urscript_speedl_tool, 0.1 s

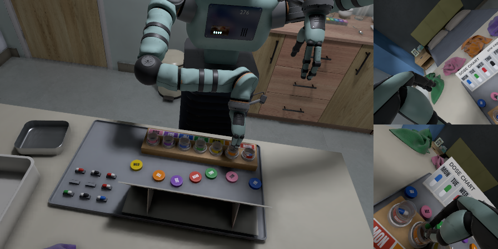R 202 638 568, 0 100 0, -14 0 -99, 0, tips 14 31 105, 14 49 106, 5 37 57. L 303 330 569, 0 100 0, 0 0 100, 81, tips 13 10 103, 18 -89 104, 3 -90 105. Base. Camera 721, 5 70 71, 100 -7 0

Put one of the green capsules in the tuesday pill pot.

speedl(in_tool([0.000, 0.000, 0.000, 0.00, 0.00, 0.00]), a=5) # right
rq_move(255) # right
set_thumb([-0.004, -0.010, 0.002]) # right
set_index([0.000, 0.000, 0.000]) # right
set_middle([0.000, 0.000, 0.000]) # right
speedl(in_tool([0.000, 0.000, 0.000, 0.00, 0.00, 0.00]), a=5) # left
rq_move(0) # left
set_thumb([0.000, 0.000, 0.000]) # left
set_index([0.000, 0.000, 0.000]) # left
set_middle([0.000, 0.000, 0.000]) # left
set_base([0.000, 0.000, 0.00])
